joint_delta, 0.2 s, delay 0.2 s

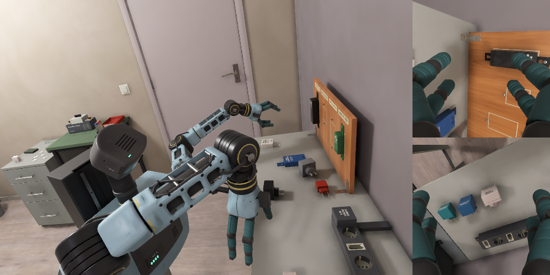R joints 140 2 -106 67 140 -100 -28, 410 33 225, 0 0 -100, 0 100 0, 112, tips 19 -66 131, 19 66 131, -19 66 131, -19 -66 131. L joints 96 138 -73 94 -92 48 -9, 209 798 167, 64 62 -46, 42 22 88, 67, tips 18 41 131, 19 -42 131, -19 -42 131, -19 41 131. Torso joints 482. Base. Camera 625 -337 688, -54 72 -43, 84 50 -21

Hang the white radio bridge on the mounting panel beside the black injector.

R500500500501500501500500 L365482571474490672805501t500500500i500500500m500500500r500500500 B500500500
